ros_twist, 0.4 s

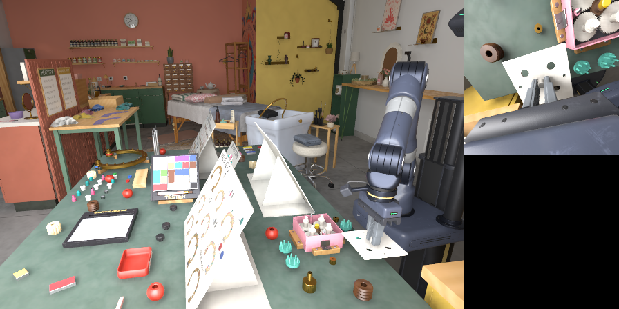R 384 296 85, 0 -1 -100, -9 -100 1, 12. Base. Camera 889 855 547, -21 -93 -31, -97 23 -3

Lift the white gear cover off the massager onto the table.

twist: {linear: {x: -0.007, y: 0.016, z: -0.141}, angular: {x: 0.00, y: 0.00, z: 0.00}}
gripper: {position: 0.000}
cmd_vel: {linear: {x: 0.000, y: 0.000}, angular: {z: 0.000}}
